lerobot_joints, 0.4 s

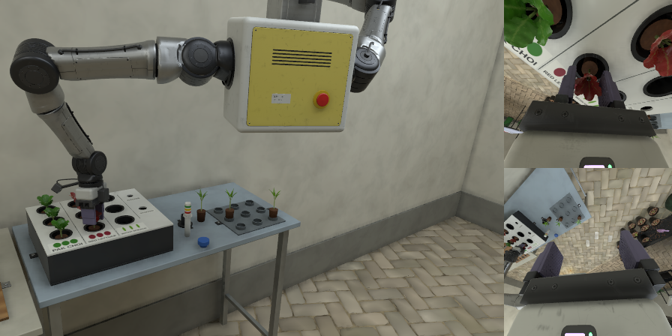R joints 131 37 -112 83 121 -98 41, 544 -248 704, 0 0 -100, 0 -100 0, 94. L joints -22 90 -43 111 61 -37 101, 165 519 133, -12 -1 -99, 91 -41 -11, 37. Torso joints 559. Base. Camera -1007 407 706, 90 -29 -33, -29 -96 7
{"right_j1.pos": 130.7, "right_j2.pos": 37.4, "right_j3.pos": -112.2, "right_j4.pos": 82.8, "right_j5.pos": 120.6, "right_j6.pos": -98.3, "right_j7.pos": 41.2, "right_grip.pos": 100, "left_j1.pos": -22.4, "left_j2.pos": 90.2, "left_j3.pos": -42.7, "left_j4.pos": 111.1, "left_j5.pos": 61.2, "left_j6.pos": -37.2, "left_j7.pos": 101.2, "left_grip.pos": 40, "t1.pos": 559.5, "forward.pos": 0.0, "left.pos": 0.0, "turn_left.pos": 0.0}

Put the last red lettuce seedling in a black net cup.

{"right_j1.pos": 130.7, "right_j2.pos": 37.4, "right_j3.pos": -112.2, "right_j4.pos": 82.8, "right_j5.pos": 120.6, "right_j6.pos": -98.3, "right_j7.pos": 41.3, "right_grip.pos": 100, "left_j1.pos": -22.0, "left_j2.pos": 88.2, "left_j3.pos": -42.4, "left_j4.pos": 109.4, "left_j5.pos": 61.0, "left_j6.pos": -38.1, "left_j7.pos": 99.9, "left_grip.pos": 68, "t1.pos": 559.5, "forward.pos": 0.1, "left.pos": 0.1, "turn_left.pos": 0.0}
